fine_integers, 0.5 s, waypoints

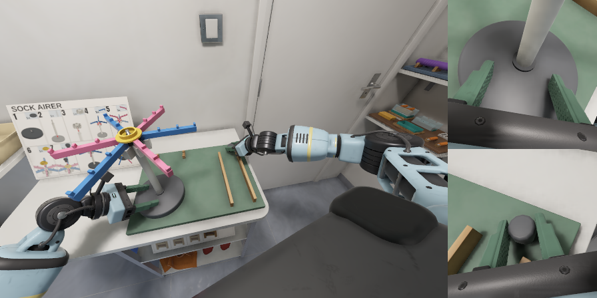R 646 -296 45, 75 33 -57, 40 -92 0, 32. L 529 78 60, 24 -78 -58, -96 -29 0, 70. Base. Head -26 43. Camera 178 -36 522, 66 -32 -68, -43 -90 0
64587,-29576,4462,-25736,-5418,-13478,3213,52896,7755,6044,19160,-14232,9939,7000,0,0,0,-4461,7459

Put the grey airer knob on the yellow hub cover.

64625,-29490,6567,-25747,-5414,-13464,1892,52898,7756,6039,19246,-14285,9851,7000,6,22,4,-4366,7456
